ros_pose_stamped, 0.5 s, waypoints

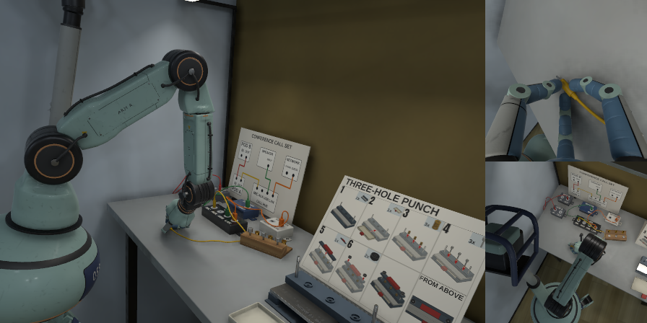R 243 280 15, -31 63 -71, 34 -62 -70, 13, tips 0 -15 145, 13 6 144, -13 5 144. Base. Camera 242 -911 539, 19 95 -23, 98 -18 7
pose: {position: {x: 0.2431, y: 0.2803, z: 0.0150}, orientation: {x: -0.898, y: -0.222, z: 0.082, w: 0.372}}
gripper: {position: 0.0128}
thumb: {thumb_x: 0.0000, thumb_y: -0.0152, thumb_z: 0.1448}
index: {index_x: 0.0128, index_y: 0.0060, index_z: 0.1441}
middle: {middle_x: -0.0127, middle_y: 0.0055, middle_z: 0.1438}
base: {forward: 0.0000, left: 0.0000, turn_left: 0.000}

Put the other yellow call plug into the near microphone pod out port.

pose: {position: {x: 0.2431, y: 0.2802, z: 0.0128}, orientation: {x: -0.898, y: -0.223, z: 0.082, w: 0.372}}
gripper: {position: 0.0000}
thumb: {thumb_x: 0.0000, thumb_y: -0.0014, thumb_z: 0.1384}
index: {index_x: -0.0063, index_y: -0.0032, index_z: 0.1327}
middle: {middle_x: 0.0065, middle_y: -0.0037, middle_z: 0.1325}
base: {forward: -0.0001, left: -0.0002, turn_left: 0.000}
